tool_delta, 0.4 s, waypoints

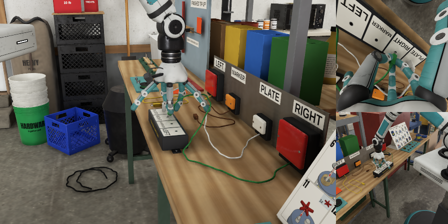R 10 342 993, 1 100 0, 10 0 99, 15, tips 0 -9 145, 111 -36 130, 6 13 146, -12 18 146, -111 -36 130. Base. Camera 413, 0 34 94, 100 0 0

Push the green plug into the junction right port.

R509497500500500500485t500508495i500500499m496487493r500500500l499500499
